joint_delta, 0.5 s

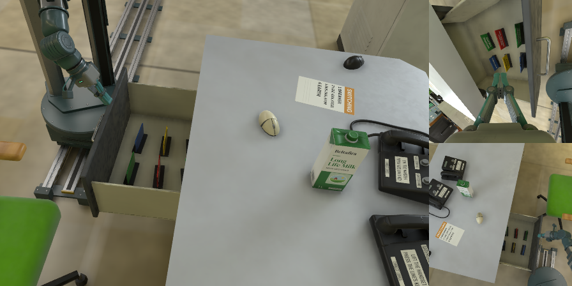R joints 7 63 14 21 35 -58 14, 535 53 361, 21 46 -86, -57 -66 -49, 0. Torso joints 643. Base. Camera 1464 -27 1211, -57 31 -76, 38 92 10

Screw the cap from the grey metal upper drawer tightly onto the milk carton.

R600363498497606556158500 B500500500
